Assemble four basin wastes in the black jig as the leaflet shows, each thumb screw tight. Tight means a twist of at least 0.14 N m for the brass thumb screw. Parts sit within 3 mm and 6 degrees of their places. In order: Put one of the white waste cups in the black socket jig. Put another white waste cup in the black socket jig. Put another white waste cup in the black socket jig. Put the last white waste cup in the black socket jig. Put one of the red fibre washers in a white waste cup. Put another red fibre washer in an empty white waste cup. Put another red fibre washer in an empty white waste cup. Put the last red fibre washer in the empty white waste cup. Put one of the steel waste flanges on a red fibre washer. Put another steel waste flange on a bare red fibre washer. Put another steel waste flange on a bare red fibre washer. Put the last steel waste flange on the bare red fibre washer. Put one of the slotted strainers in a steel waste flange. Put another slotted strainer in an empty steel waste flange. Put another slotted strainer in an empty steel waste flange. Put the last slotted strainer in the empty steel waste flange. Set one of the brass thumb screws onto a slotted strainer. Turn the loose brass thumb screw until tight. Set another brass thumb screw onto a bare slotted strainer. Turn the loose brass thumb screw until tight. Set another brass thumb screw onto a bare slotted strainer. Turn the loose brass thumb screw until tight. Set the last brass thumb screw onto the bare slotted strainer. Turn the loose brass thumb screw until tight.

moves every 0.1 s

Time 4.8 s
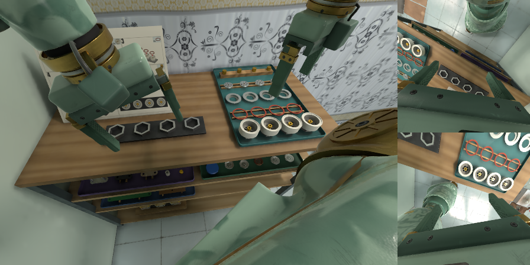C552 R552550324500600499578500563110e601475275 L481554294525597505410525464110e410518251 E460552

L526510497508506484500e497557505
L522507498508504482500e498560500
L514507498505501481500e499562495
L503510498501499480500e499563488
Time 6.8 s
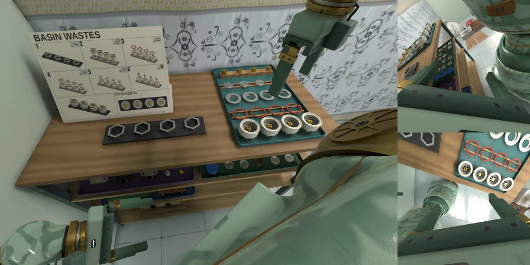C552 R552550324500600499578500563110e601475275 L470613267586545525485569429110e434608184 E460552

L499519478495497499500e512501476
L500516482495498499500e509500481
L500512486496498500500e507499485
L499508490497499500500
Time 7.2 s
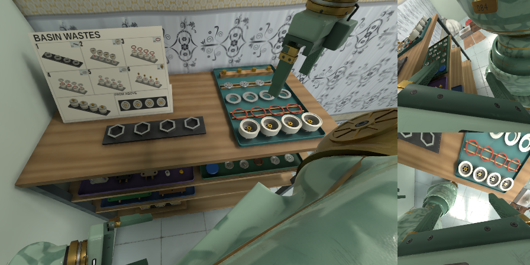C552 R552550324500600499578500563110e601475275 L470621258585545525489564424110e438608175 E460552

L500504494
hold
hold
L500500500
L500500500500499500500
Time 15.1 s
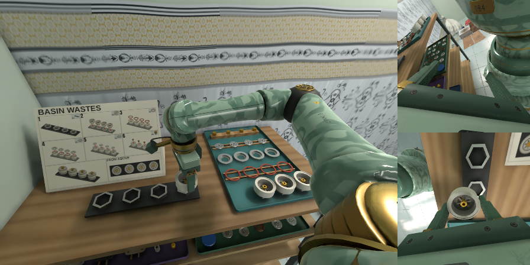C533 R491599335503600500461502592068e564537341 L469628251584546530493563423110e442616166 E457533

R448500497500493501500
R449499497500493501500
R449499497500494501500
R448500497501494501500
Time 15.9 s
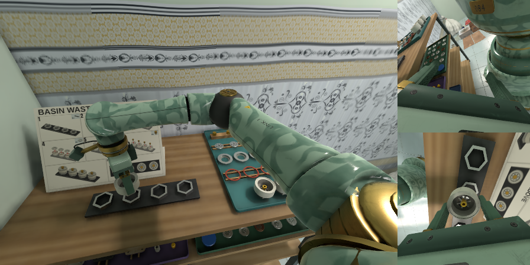C533 R449599333503600500444502583068e519538337 L469628251584546530493563423110e442616166 E457533

R449501498501493501500
R451505498501493501500
R456512499501495501500
R472518500501497501500
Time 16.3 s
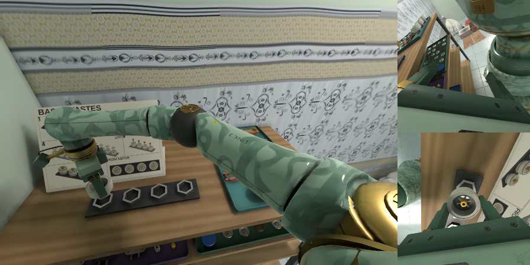C533 R428601332503600500437502577068e498542324 L469628251584545529493563423110e442616166 E457533

R489520500
R498513501
hold
hold
hold
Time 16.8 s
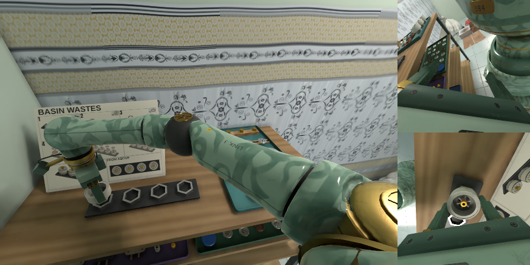C533 R425607332502600501436501577068e495546322 L469628251584545530493563423110e442616166 E457533

hold
hold
R501499500
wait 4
R500500501
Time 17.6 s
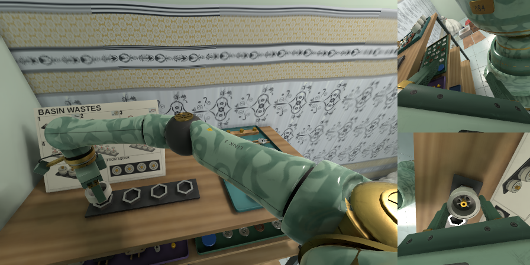C533 R425607332502600501436501577068e495546322 L469628251584545530493563423110e442616166 E457533

R500502501
R501504500
R501505500
R501505500
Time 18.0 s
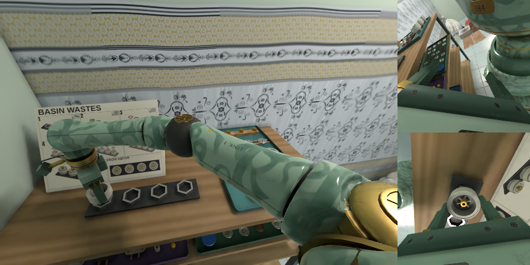C533 R425609332502600501436501577068e495547322 L469628251584545530493563423110e442616166 E457533

R500505499
R500505499
R500505500
R500505500
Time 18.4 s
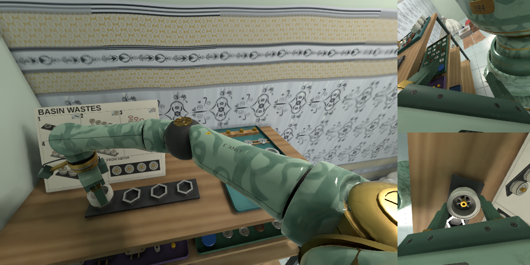C533 R425611332503600501436501576068e495549321 L469628251584545530493563423110e442616166 E457533

R501504500
R501503500
hold
hold
hold
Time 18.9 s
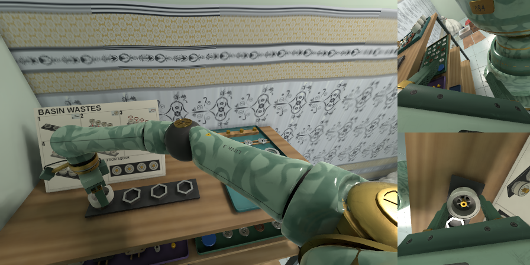C533 R425613332502600501436501576068e495549321 L469628251584545530493563423110e442615166 E457533

R500499500500500500512
hold
hold
hold
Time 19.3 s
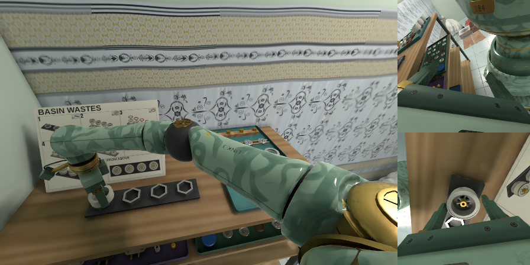C533 R425613332502600501436501576080e495549321 L469628251584545530493563423110e442616166 E457533

R501493499
R501481499
R509474501
R525473501500502500500
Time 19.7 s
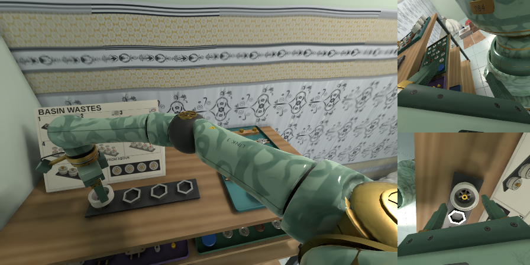C533 R428605332502600501436501577080e497546323 L469628251584545530493563423110e442616166 E457533

R539480503500504500500
R548491504500505500500e547488529
R551498504500506500500
R553500503499506499500
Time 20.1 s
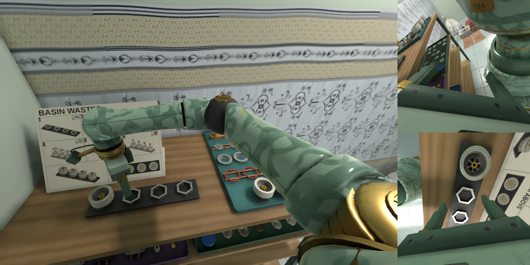C533 R448602334501600502442499582080e517541336 L468629251584545530493563423110e441616166 E457533

R553501503499506499500
R552500504499506499500
R553500503499506499500
R553500503499506499500
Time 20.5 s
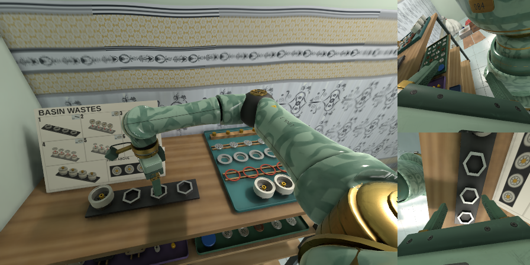C533 R470602335501600501450500586080e539540342 L468629251584545530493563423110e442616166 E457533

R552500503499505499500
R552500503500505499500
R553500503500506499500
R553500504499506499500
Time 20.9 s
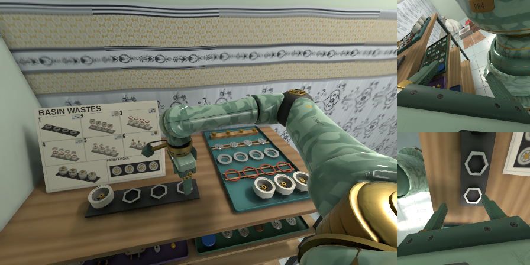C533 R493602336501600500457500590080e561540341 L468629251584545530493563423110e442616166 E457533

R552500504499506499500
R552500503500506499500
R552500503500505499500
R552500503500505499500
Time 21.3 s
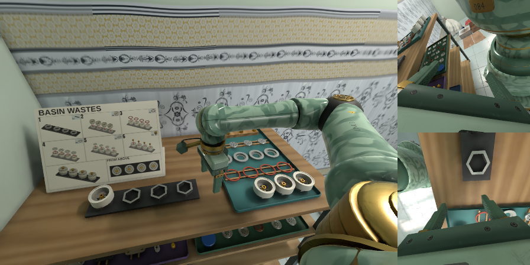C533 R515602337501600500465501594080e584541334 L468629251584545530493563423110e442616166 E457533

R552501504500506499500
R553501504499506499500
R553502503499506499500
R552502503500506499500
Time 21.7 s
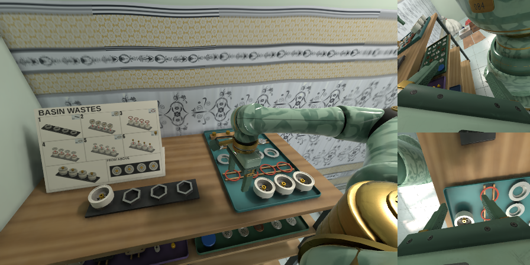C533 R538602338501600499473502596080e604542319 L468629251584545530493563423110e441616166 E457533

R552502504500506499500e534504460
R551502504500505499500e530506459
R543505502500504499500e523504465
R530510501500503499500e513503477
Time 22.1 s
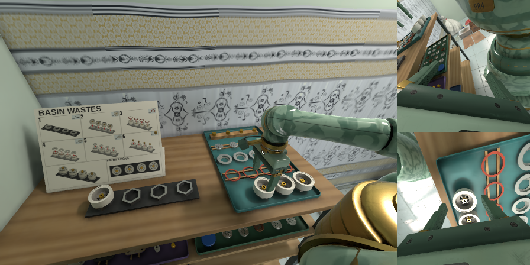C533 R556604339501600498479502598080e616543302 L468629251584545530493563423110e441616166 E457533

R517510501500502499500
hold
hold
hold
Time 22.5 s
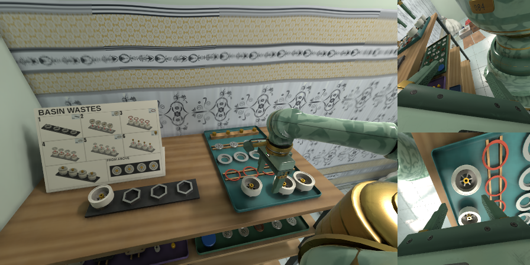C533 R560606339502600498481502598080e618544299 L468629251584545530493563423110e441616166 E457533

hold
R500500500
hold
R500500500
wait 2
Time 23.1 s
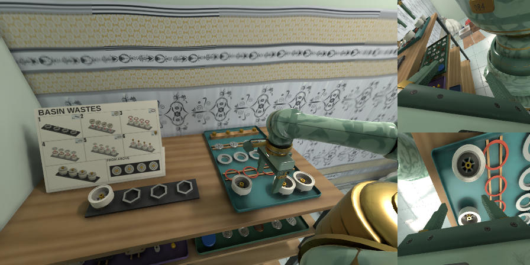C533 R560606339502600498481502598080e618544299 L468629251584545530493563423110e442616166 E457533

R490499501
R478499503
R468500505
R463500506
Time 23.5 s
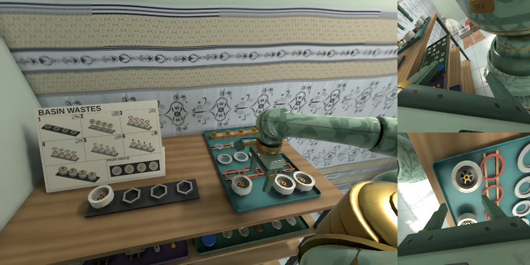C533 R552606341502600498481502598080e613543307 L468629251584545530493563423110e442616166 E457533

R468501505
R477502503
R488501502
hold
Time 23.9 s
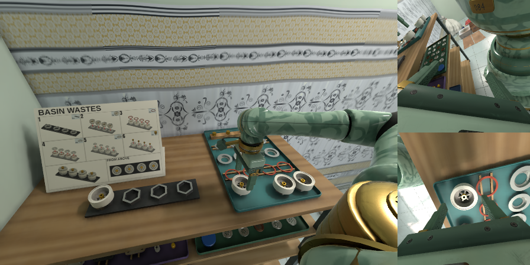C533 R541607343503600499481502598080e606542316 L468629251584545530493563423110e442616166 E457533

hold
hold
hold
R500510499501500501500
R500519499
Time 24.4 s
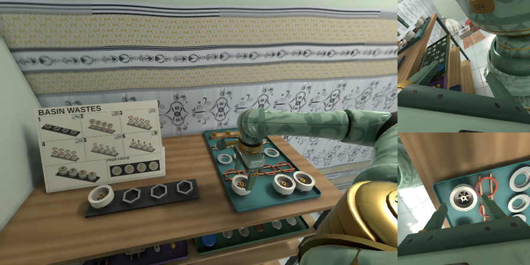C533 R541609343502600499481501598080e606542316 L468629251584545530493563423110e442616166 E457533

R501520500
R501516500
R500509499
hold
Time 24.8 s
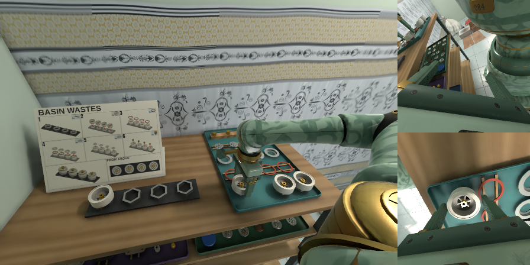C533 R542616343502600500481501598080e606543317 L468629251584545530493563423110e442616166 E457533

hold
R500499500500500500480
hold
hold
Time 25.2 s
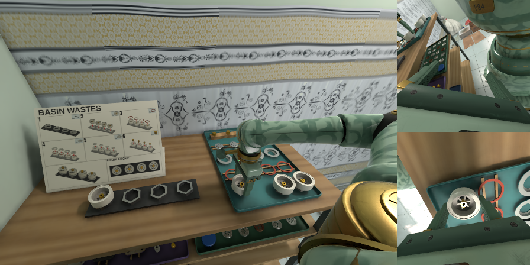C533 R542616343502600500481501598067e606543317 L468629251584545530493563423110e442616166 E457533

hold
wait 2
R500489500500500500490
R499477499
R491467498500499500500
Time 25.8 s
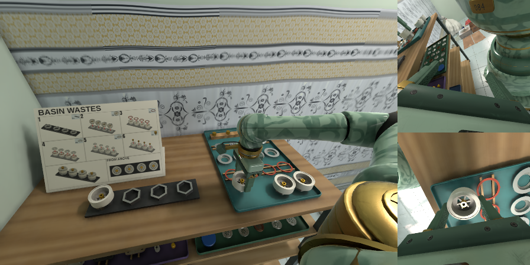C533 R541609343502600500481501598067e606542316 L468629251584545530493563423110e441616166 E457533

R480463498499498500500
R465473497499495499500
R454486496500493499500
R449494496500493500500e457493533
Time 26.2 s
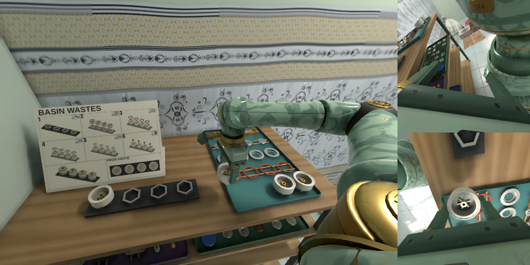C533 R524599342503600499473501596067e596541326 L468629251584545530493563423110e442616166 E457533

R448498495500493501500e454492529
R448498495501493501500
R448500494500493501500
R448500495500493501500
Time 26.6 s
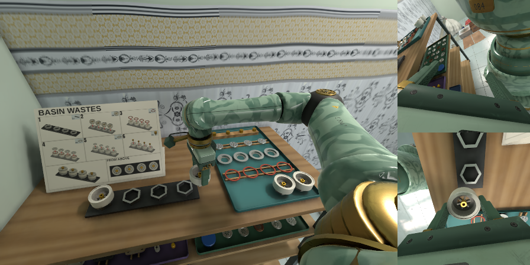C533 R502599340503600500463501593067e575539337 L468629251584545530493563423110e442616166 E457533

R448500495500493501500
R448499495500493501500
R448499495501492501500
R448500494501492501500
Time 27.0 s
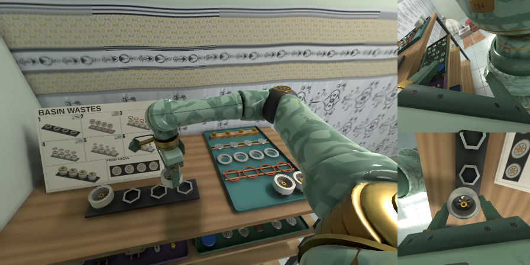C533 R479599339503600501453501588067e552538342 L468629251584545530493563423110e442616166 E457533

R448500494500493501500
R449500495500493501500
R449501495500493501500
R451506496501493501500
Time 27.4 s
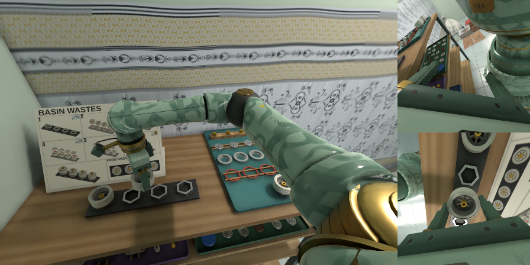C533 R457600337503600500444501583067e530539340 L468629251584546530493563423110e442616166 E457533

R456512496501494501500
R473518498501496501500
R489521499
R498514500
